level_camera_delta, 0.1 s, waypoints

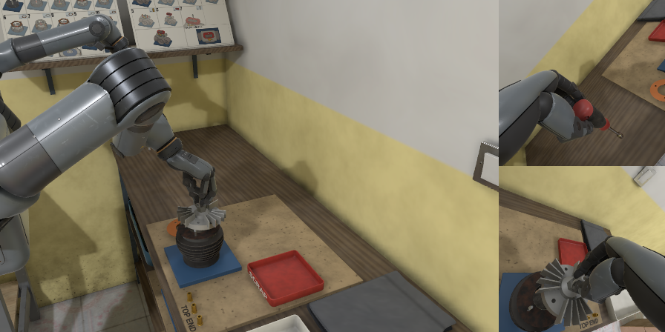R -130 512 891, -1 100 -1, 98 1 -18, 2, tips 17 38 123, 24 57 125, 6 55 124, -13 42 57. L -343 341 1296, 0 100 0, -99 0 -12, 20, tips 16 -28 124, 25 -67 125, 6 -61 123, -14 -43 57. Base. Camera 738, -1 43 90, 100 2 0

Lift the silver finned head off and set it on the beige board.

R523497459500500500498t502516494i499492497m500493497r500499500 L500499497500500501485t503486496i499513496m500502499r500500500 B500500500
